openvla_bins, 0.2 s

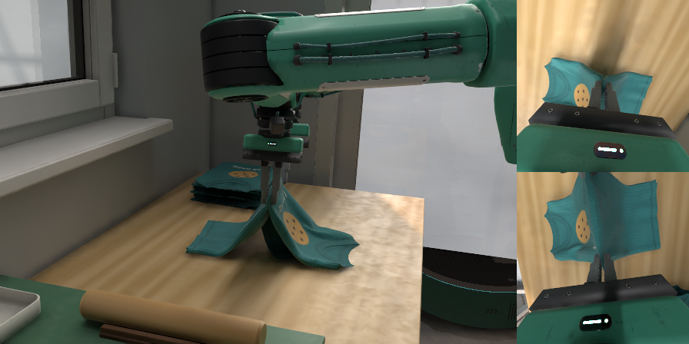R 49 13 1226, -8 99 -8, -98 -7 16, 6. L 22 51 1082, -7 99 9, -98 -8 16, 8. Base. Camera 1219, 4 -96 -26

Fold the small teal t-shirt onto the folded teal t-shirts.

129 115 125 128 128 128 12 128 115 125 128 128 128 14 128 128 128
